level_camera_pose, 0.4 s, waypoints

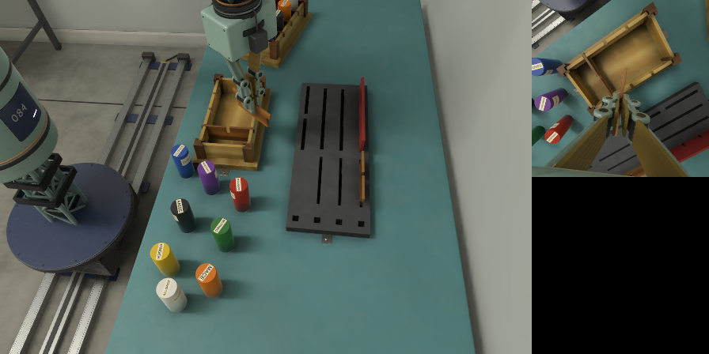R -69 657 679, 2 100 -1, 74 -1 67, 4. Camera 775, -4 82 58, 100 5 0
R483664420502600499574499567004

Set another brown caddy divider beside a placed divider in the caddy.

R469666430500600500557500582000
